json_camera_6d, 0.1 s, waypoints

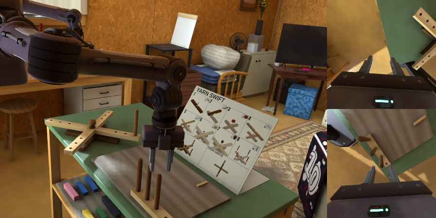R -9 164 876, -8 93 36, 99 3 14, 36. L -460 -181 1582, -9 93 36, 28 37 -89, 52. Base. Camera 647, 9 -93 -36
{"right": {"position": [-0.009, 0.164, 0.876], "rotation": [-0.122, -0.370, 0.921, 0.989, 0.032, 0.144], "gripper": 0.036}, "left": {"position": [-0.460, -0.181, 1.582], "rotation": [0.955, -0.025, 0.295, 0.283, 0.369, -0.885], "gripper": 0.052}, "base": [0.000, 0.000, 0.000]}

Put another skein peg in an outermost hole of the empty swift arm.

{"right": {"position": [-0.011, 0.191, 0.887], "rotation": [-0.123, -0.371, 0.921, 0.989, 0.032, 0.144], "gripper": 0.036}, "left": {"position": [-0.460, -0.181, 1.582], "rotation": [0.956, -0.021, 0.293, 0.280, 0.365, -0.888], "gripper": 0.052}, "base": [0.000, 0.000, 0.000]}
